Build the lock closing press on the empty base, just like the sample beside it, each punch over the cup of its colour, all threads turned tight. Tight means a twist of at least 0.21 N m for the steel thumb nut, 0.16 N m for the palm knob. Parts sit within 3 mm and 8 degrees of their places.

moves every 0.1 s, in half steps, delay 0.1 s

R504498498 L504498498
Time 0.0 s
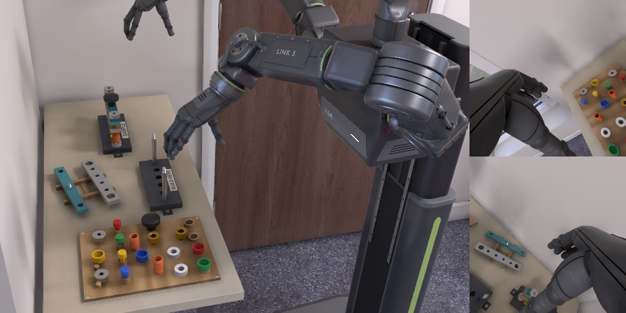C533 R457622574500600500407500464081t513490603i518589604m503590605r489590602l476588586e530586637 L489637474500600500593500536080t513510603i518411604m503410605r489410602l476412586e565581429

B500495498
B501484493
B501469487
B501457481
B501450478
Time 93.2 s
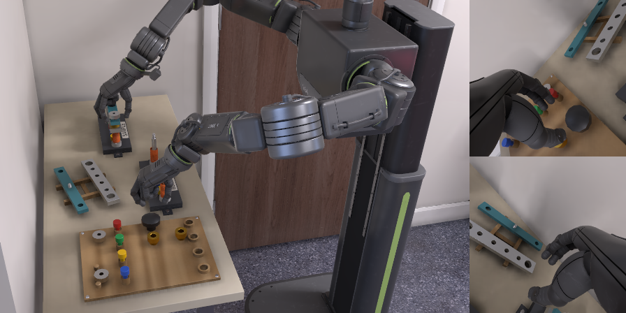C533 R432678570500600501409501458040t513513604i520566605m505566605r491534555l482532550e488610643 L465693503499600500599501511035t512485604i520437605m505437605r492466555l482467550e532615453

R465582406499486503500 L504532465
R472580423499488503500 L504518485
R481574443498492501500
R489558466
R495540485498498501500
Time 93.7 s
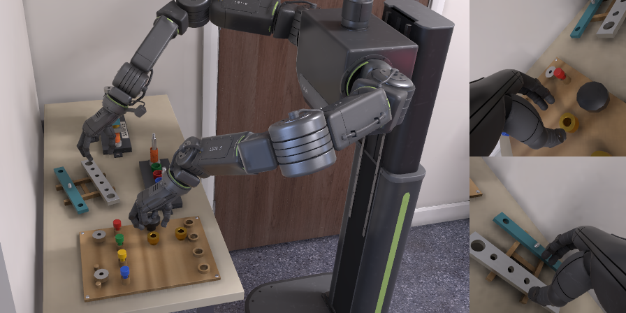C533 R425695552500600501414501450040t513513604i520566605m505566605r491534555l482532550e480619623 L465700494499600500599501511035t512485604i520437605m505437605r492467556l482467550e536619450

R500522496
hold
hold
hold
hold
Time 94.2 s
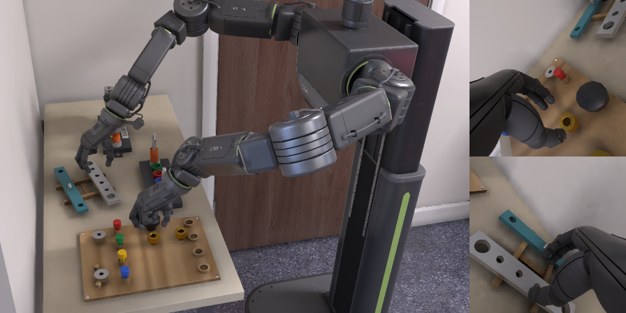C533 R424700550500600500414500449040t513513604i520566605m505566605r491534555l482532550e479623620 L465700495499600500599501511035t512485604i520437605m505437605r492467556l482467550e536619450

hold
R501498502 L502498504
R502498504 L500498504
hold
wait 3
R503510501
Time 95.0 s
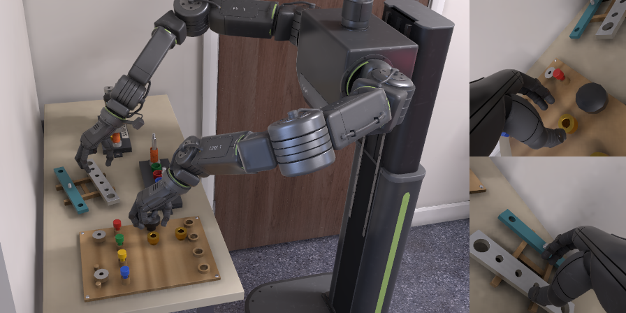C533 R424700550500600500414500449040t513513604i520566605m505566605r491534555l482532550e479623620 L465700495500600500599500511035t512485604i520437605m505437605r492467556l482467550e535619450

R503524501501500502500
R503544501 L503500501
R503552501t500503500i500498500m500498500
R503548503t500506500i500495500m500496500
R503534501m500496500
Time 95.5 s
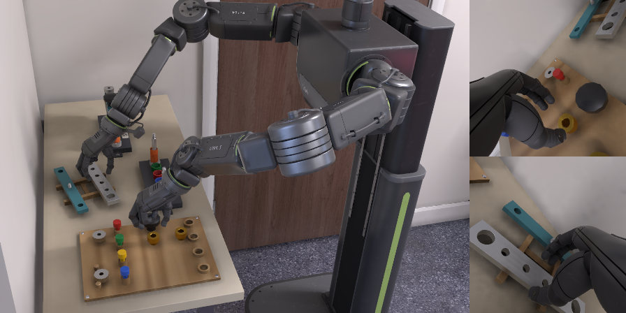C533 R424708550500600501414500449038t513514604i520565605m505565605r491534555l482532550e479627619 L465700495499600500599501511035t512485604i520437605m505437605r492467556l482467550e535619450

Rt500505500i500496500m500496500
R503506501t500499500i500496500m500496500
Ri500496500m500496500
Rt500501500i501500500m500501500
Rt501513497i500497499m500497499r500500499
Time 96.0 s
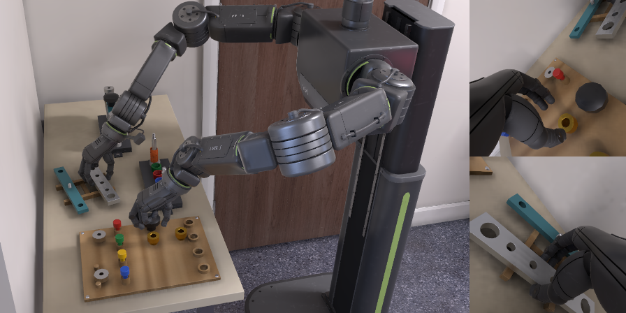C533 R424711550499600500414500449030t513516605i520559605m505559605r491534555l482532550e479630618 L465700495499600500599501511035t512485604i520437605m505437605r492467556l482467550e535619450

Rt502523494i499492498m500492497r500500497l500500498
R503486501t503528491i498488497m499488496l501500498
R507472501t502525492i498487497l501500498
R521444504500506500500t502525491i498486496m499487495r500500498l501500498
R542424505500510500500r500500498
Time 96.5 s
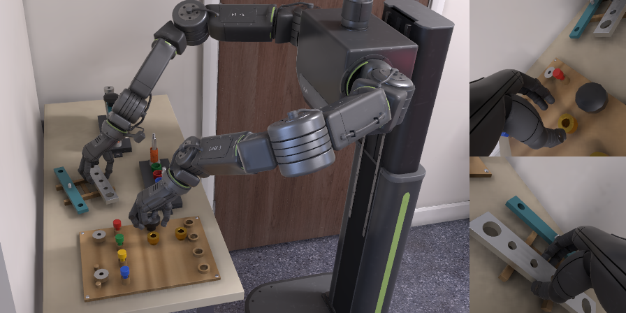C533 R424709550499600501414500449027t513520604i519560605m505560605r492534553l483533548e479629618 L465700495500600500599500511035t512485604i520437605m505437605r492467556l482467550e535619450

R567410507500516500500i499486496r500500498l500500498
R587410509500520500500
R603416511500522500500r500500498l500500498e512444536
R610424510500524500500e512450532
R612436511499522498500e512456521
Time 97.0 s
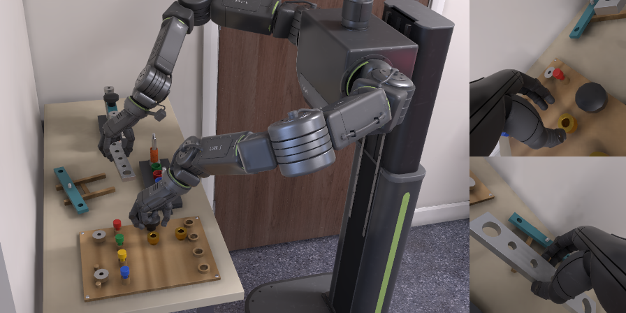C533 R440691552499600500408499461026t513521604i520559605m505559605r492534550l482533545e481618627 L465700495500600500599500511035t512485604i520437605m505437605r492467556l482467550e535619450

R610448510501520497500r500501498l500501499
R596466509501516497500
R578482509502512499500
R551498506
R528510505
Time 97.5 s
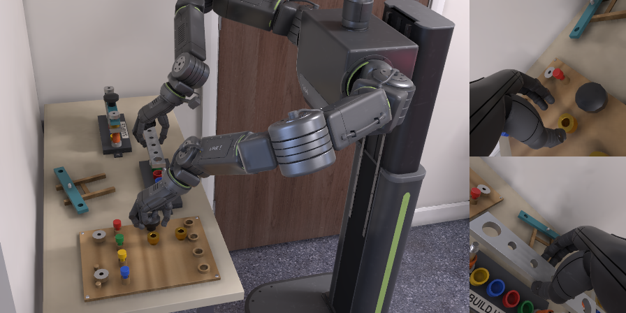C533 R460683553499600500404499473026t513520604i520559605m505559605r492534548l482534544e483611631 L465700495500600500599500511035t512485604i520437605m505437605r492467556l482467550e535619450

hold
R505506502
hold
hold
hold
R504508500499500498500
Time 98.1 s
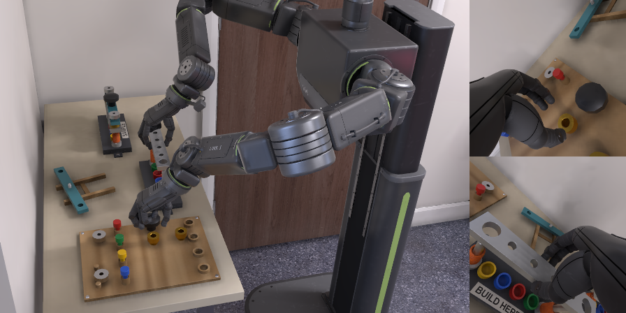C533 R462685554499600501404500473026t513520604i520559605m505559605r492534548l482534544e483612630 L465700495499600500599501511035t512485604i520437605m505437605r492467556l482467550e535619450

R504520500
R504540500
R503552501
R503552501
R503544501
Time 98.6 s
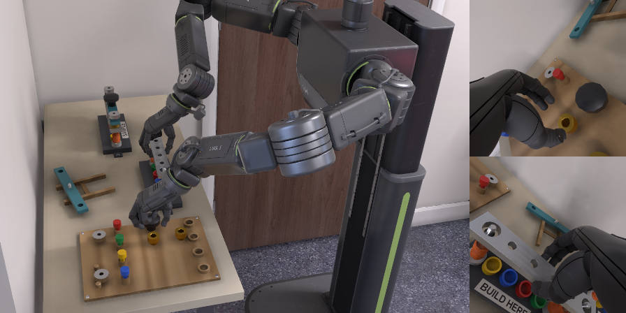C533 R462692553500600501404501473026t513520604i520559605m505559605r492534548l482534544e482615629 L465700495499600500599501511035t512485604i520437605m505437605r492467556l482467550e535619450

R503530501
R503520501
hold
Rt501525492m500487496r500501499l500501499
hold
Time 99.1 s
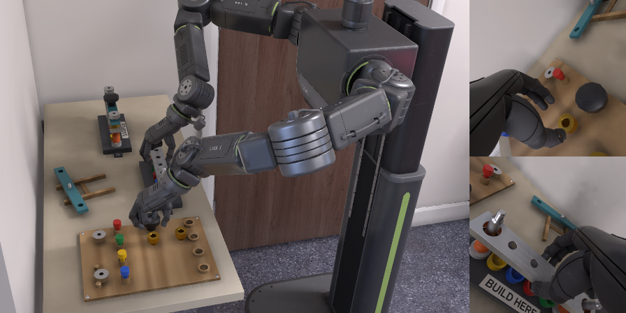C533 R462697553500600500404500473026t513520604i520559605m505559605r492535548l482534543e481620628 L465700495499600500599501511035t512485604i520437605m505437605r492467556l482467550e535619450

hold
hold
R501500502500496500500
R501500502500492500500
hold
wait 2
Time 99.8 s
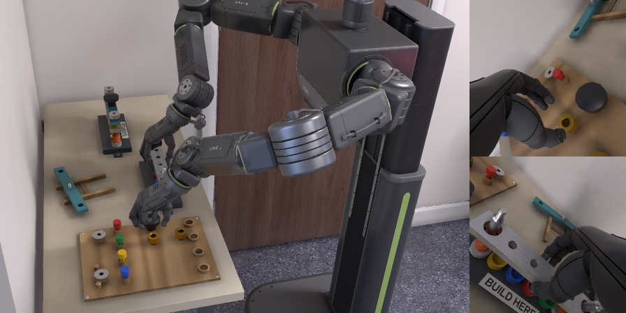C533 R462697554500600500405500470026t513520605i519559605m505559605r492535547l482535543e481620629 L465700495499600500599501511035t512485604i520437605m505437605r492467556l482467550e535619450

R500500500500496500500
R500500500500494500500
hold
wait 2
Rt499520494i499490498m500491497r500501500
Rt500507498i500496499m500497499
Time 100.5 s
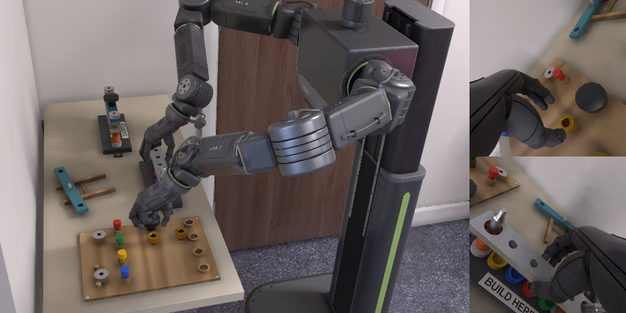C533 R462697553500600500405500468027t513520605i519559605m505559605r492536547l482535543e481620629 L465700495499600500599501511035t512485604i520437605m505437605r492467556l482467550e535619450

Rt500499500i500501500m500501500r500499500
Rt500499500i500501500m500501500r500499500
Rt500499500i500502500m500502500
Rt500498500i500502500m500502500
Rt500495500i500504500m500504500r500500501l500500501
Rt499496500m500503500r500498502l500499503
Rt499498500i500501500r500499505
Rt499500500r500499503l501499504
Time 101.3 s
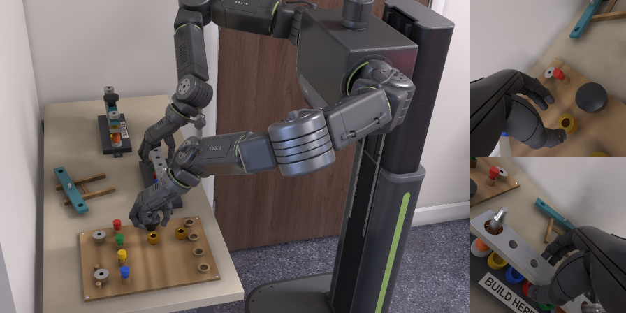C533 R462698553500600500405500468038t513514605i520564605m505564605r492534548l482534544e481620629 L465700495499600500599501511035t512485604i520437605m505437605r492467556l482467550e535619450

Rr500500502
Rt500501500r500501503l500500503
hold
Rr499501503
Rr500500502l500499501
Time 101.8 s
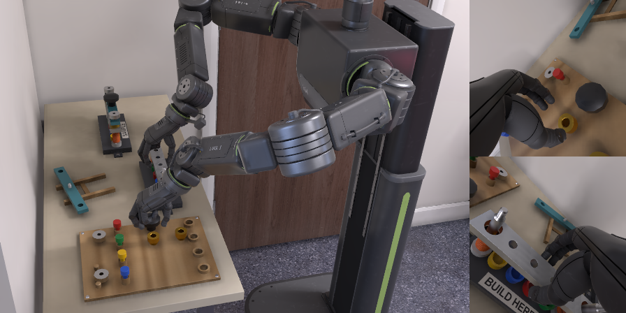C533 R462698553500600500405500468037t513514605i519564605m505564605r492534553l482533549e481620629 L465700495499600500599501511035t512485605i520437605m505437605r492467556l482467550e535619450

Rl500500501
R503496501l501500501 L503500501
R503484501 L503508501
R502468504t500501500 L503520501500502500500
R496442520t500506499i500498500m500498500 L501536502
R489422540t500501500i500499500m500499500e522448549 L501544502t500497500i500503500m500503500
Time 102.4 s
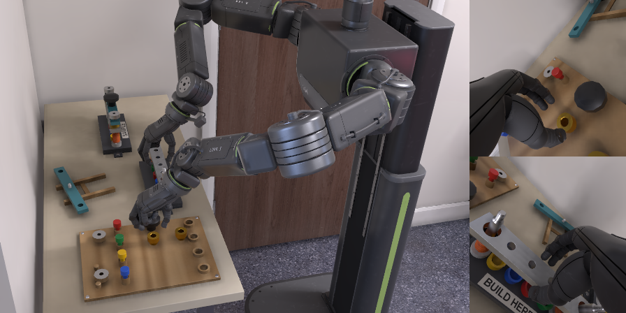C533 R462695553500600500405500468037t513514605i519564605m505564605r492534555l482533550e482618630 L465702495500600500599500511035t512485604i520437605m505437605r492467556l482467550e535620450

R482410567500502500500 L501540502500500500500t500495500i500505500m500505500
R478410587 L503528501t500495500m500505500
R473416602500504500500 L503516501t500495500i500505500m500505500
R470422610500504500500 Lt500496500i500505500m500505500
R468430615500504500500 Lt500498500i500505500m500505500
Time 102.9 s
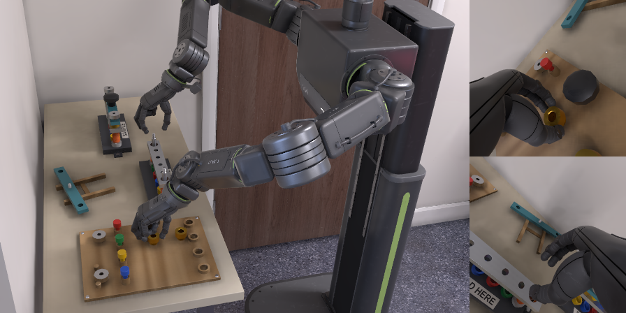C533 R458678567500600500405500469035t513516605i519563605m505563605r492534555l482533550e490609646 L465709495500600500599500510024t513479605i520442605m505443605r492467556l482467550e534625451

R466434616500504500500 Lt500501500i500505500m500500499
R467440618500504500500e577508588 Lt500494499i500501500m500502499l500500499
R468446615 Lt501487497i500503499m500504498r500500498l500500498
R470458605501504502500 Ll501500498
R475470590 Li499504498m500505498r500500497l501500498
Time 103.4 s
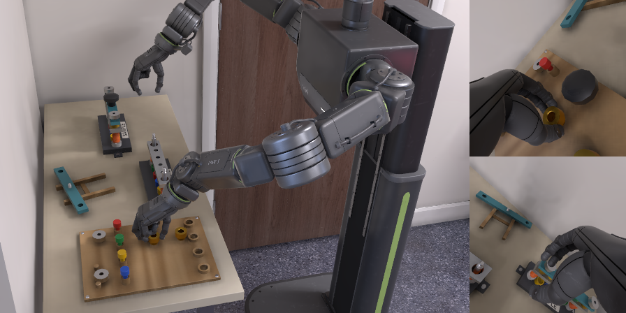C533 R451664592500600499404500471035t513516605i519563605m505563605r492534555l482533550e506609667 L465709495500600500599500510021t512478605i520445606m505444605r492467555l482467549e534626451

R482486567 Li499506498m500506498l501500498
R490498542 Lr500500498
R496502521 Lt501489497r500500498l500500498
hold
Li499505499r500500498l500500498
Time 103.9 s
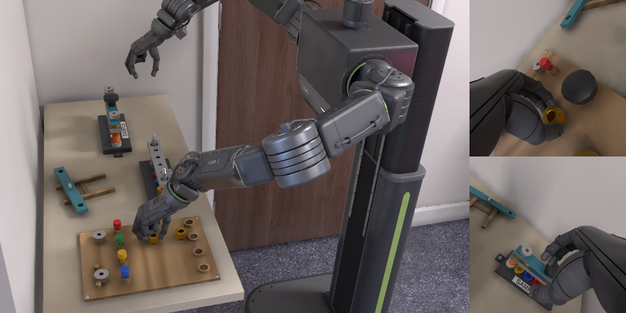C533 R447661606499600499404499472035t513516605i519563605m505563605r492534555l482533550e514614674 L465709495500600500599500510020t512478604i520445605m505445605r492467552l483467546e534626451

hold
Lr500499498l500499498
hold
hold
R503500497
L503498497t502489497r500499499l500499499
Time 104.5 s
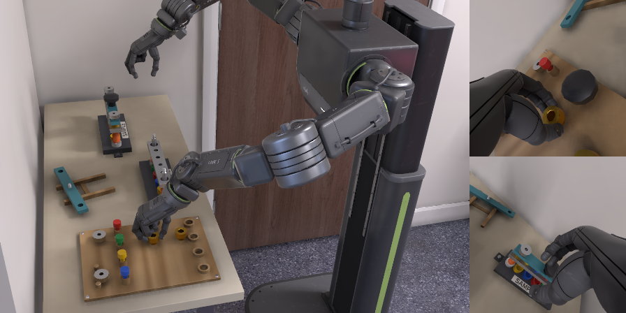C533 R447661606499600500404499472035t513516605i519563605m505563605r492534555l482533550e515614674 L465709495500600500599500510020t513477604i520445605m505445605r492466549l482466544e534626451

hold
hold
hold
Lt500489497i499506498r499499499
hold
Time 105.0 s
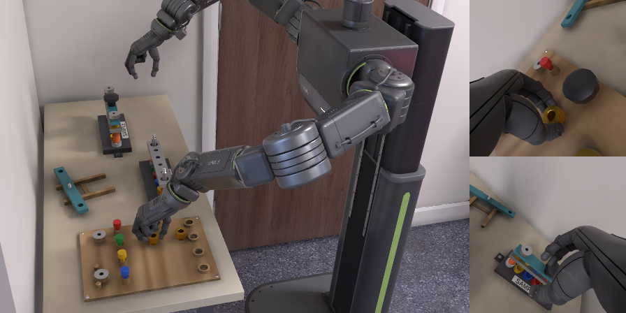C533 R447662606499600500404499472035t513516605i519563605m505563605r492534555l482533550e514614674 L465709495500600500599500510020t513477604i520445605m505445605r492465548l482465543e534626451

L503492501
L503480501e497482503
L503458512
L502434530
L504418553
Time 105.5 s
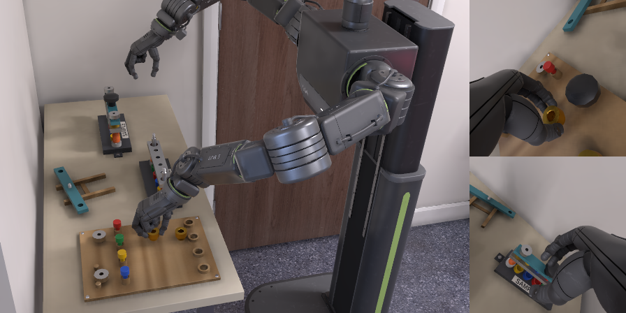C533 R447662606499600500404499472035t513516605i519563605m505563605r492534555l482533550e514615674 L465705496500600500599500510020t513478604i520445605m505445605r491464547l482465543e534623451

L506412576
L507414593t501487497m500507498r500499500e465450540
L508420606t502486496i499507498e459450549
L507430609t502484496i499508498m500508498e453456561
L508442610e452466565
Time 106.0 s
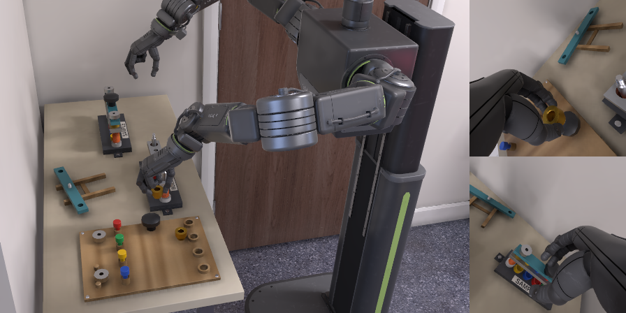C533 R447662606499600500404499472035t513516605i519563605m505563605r492534555l482533550e514614674 L466688514500600500599500510020t513477604i520445605m506445605r491464547l482465543e529613457

L508456602e456476563
L508472586i498508498m499508497e461488559
L506488563e471496544
L505504535e482502528
L504510514e490506513
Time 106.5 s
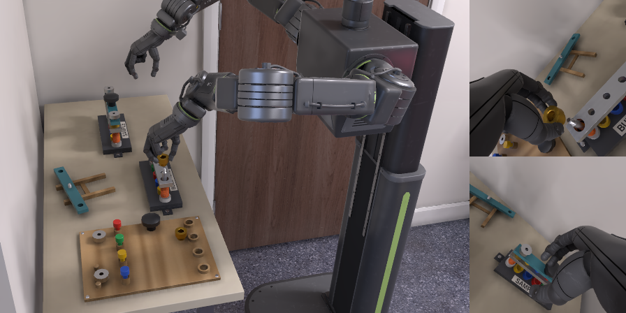C533 R447662606499600500404499472035t513516605i519563605m505563605r492534555l482533550e514614674 L468681533500600500599500510019t513477605i520445605m505445606r491464547l482465543e520608470

L503510503
hold
hold
L502498499500502500500
hold
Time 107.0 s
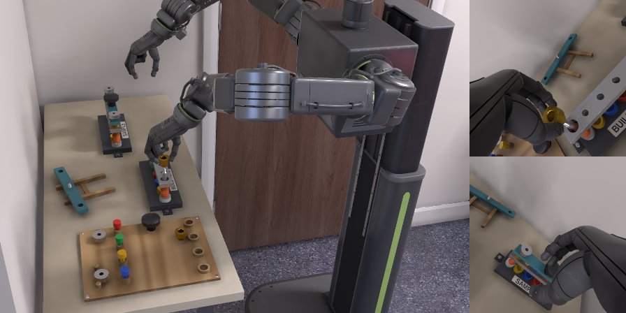C533 R447662606499600500404499472035t513516605i519563605m505563605r492534555l482533550e514614674 L468682534500600500599500510019t513477605i520445605m505445606r491464547l482465543e519609471

hold
hold
L503512497
L503528497t500485496
L503548497
L504558498
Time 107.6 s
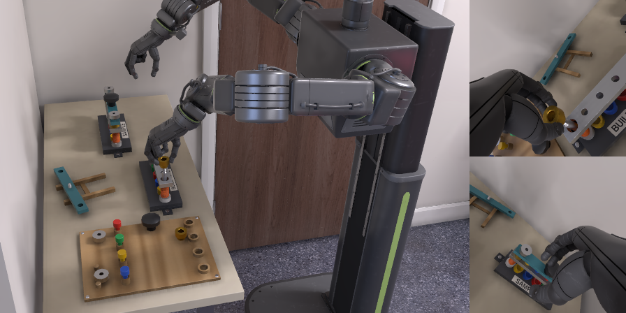C533 R447662606499600500404499472035t513516605i519563605m505563605r492534555l482533550e514614674 L468684534500600500600500509019t513477605i520445605m505445606r491464547l482465543e519610471

L504552498t501489497i499506498m500506498
L502538499
hold
L504508498t501488497
Lt501486496
